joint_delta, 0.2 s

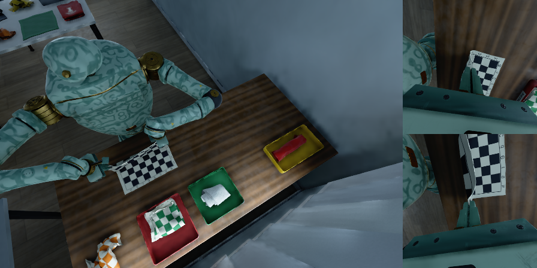R joints 119 54 -112 133 -97 81 -43, 346 -166 167, -18 21 -96, 98 6 -17, 2. L joints 88 36 -76 128 139 -125 42, 348 119 164, -18 -1 -98, 98 -6 -18, 2. Torso joints 256. Base. Camera 757 117 1005, -37 21 -91, 50 87 0

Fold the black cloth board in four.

R473488489459510495482501 L469492503453497486480501 T499 B500500500
